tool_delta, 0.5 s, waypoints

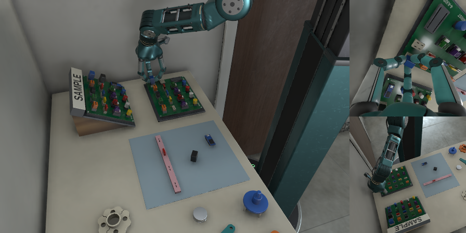R -91 563 847, 1 100 -4, 31 -4 -95, 12, tips 0 -13 151, 14 8 151, -12 7 152. Base. Camera 1370, 0 67 74, 100 0 0

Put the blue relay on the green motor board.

R501501502500500500488t500511494i479492489m522493488 B500500500
